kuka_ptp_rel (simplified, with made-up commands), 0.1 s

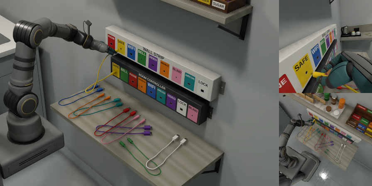R joints -2 10 21 109 104 -61 -5, 553 25 279, 81 -3 -59, -4 -100 0, 2, tips 14 28 105, 14 50 106, 6 37 56. Torso joints 575. Base. Camera -531 -1205 1139, 60 58 -55, 71 -70 3

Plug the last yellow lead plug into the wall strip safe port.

PTP_REL {A1 -0.09, A2 0.63, A3 -0.09, A4 -0.75, A5 -0.26, A6 -0.40, A7 -0.56}
GRIP(0.0)
